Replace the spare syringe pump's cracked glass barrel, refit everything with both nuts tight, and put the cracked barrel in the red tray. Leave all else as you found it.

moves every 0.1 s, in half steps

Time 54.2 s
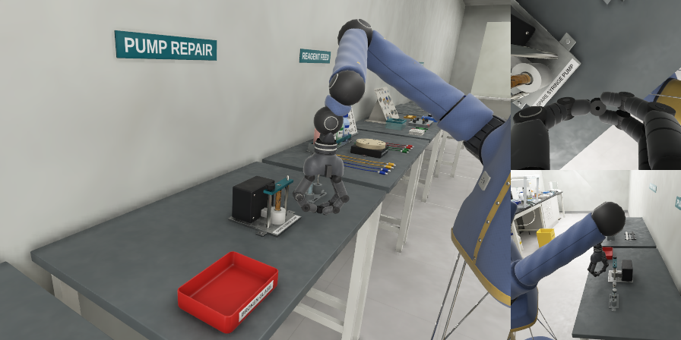C519 R552606477501600500599500512012t500482657i515516660m485516660e588482572

R508546493500522500500
R503524497
R503510497t500516491i500485492m500485491
Rt500512493i500488494m500487493
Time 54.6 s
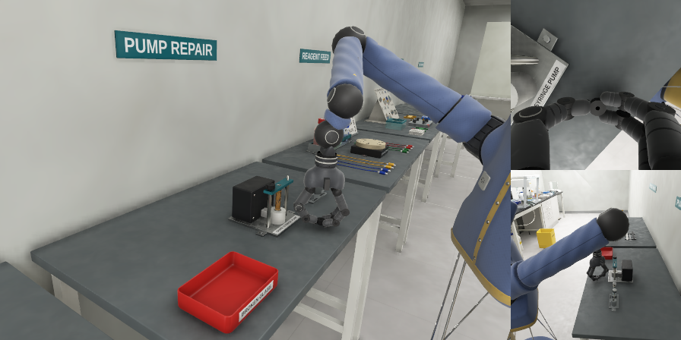C519 R553615476501600500600499497012t500482657i515516660m485516660e585487571

Rm500488493
hold
R500500500
R500506500502500501500
R500510500504500502500
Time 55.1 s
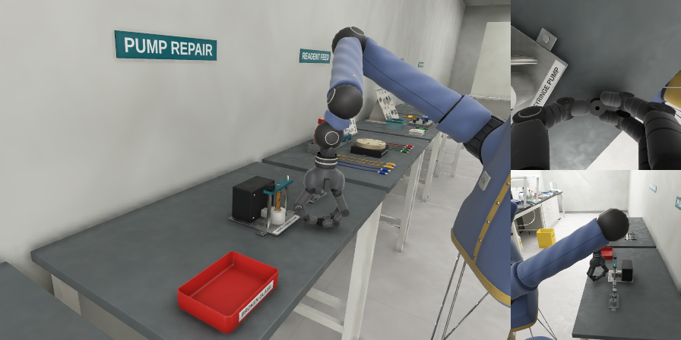C519 R553616476501600500600499497012t500481657i515516660m485516659e584487571

R499514497
R501512498t500507497i500493497m500493497
Rt500501500i500499500m500499500
Rt500499500i500501500m500501500
